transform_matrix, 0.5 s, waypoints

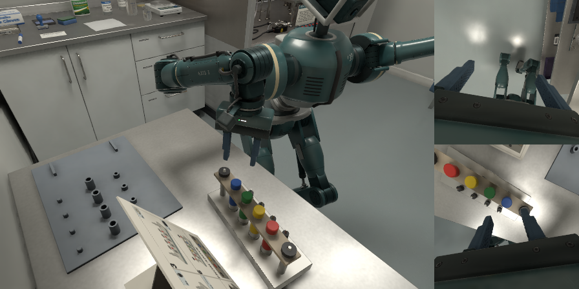R 376 -441 204, 7 -5 -100, -60 -80 0, 50. L 377 177 289, 0 0 -100, 0 -100 0, 110. Base. Camera 775 -654 606, -72 28 -63, 35 94 3
right matrix: 0.796 -0.602 0.065 0.376 -0.600 -0.798 -0.051 -0.441 0.083 0.001 -0.997 0.204; gripper: 0.050
left matrix: 1.000 0.000 0.001 0.377 0.000 -1.000 0.000 0.177 0.001 0.000 -1.000 0.289; gripper: 0.110
base: 0.000 0.000 0.000

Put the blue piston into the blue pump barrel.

right matrix: 0.795 -0.603 0.062 0.341 -0.601 -0.798 -0.052 -0.420 0.081 0.004 -0.997 0.256
